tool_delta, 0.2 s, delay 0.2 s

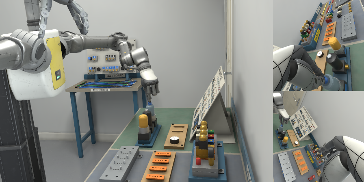R -219 13 857, 0 100 0, 93 0 36, 104, tips 9 -10 133, 25 112 135, 7 113 135, -11 113 131. L 36 375 1343, 4 100 0, -36 2 93, 0, tips 17 -44 134, 20 -55 136, 7 -47 76, -11 -44 67. Base. Camera 535, -2 24 97, 100 8 0

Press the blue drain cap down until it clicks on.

R498503500500500500500t500500500i500500500r500500500 L500500501499501500512t498514501i496483499m500500504r500501504
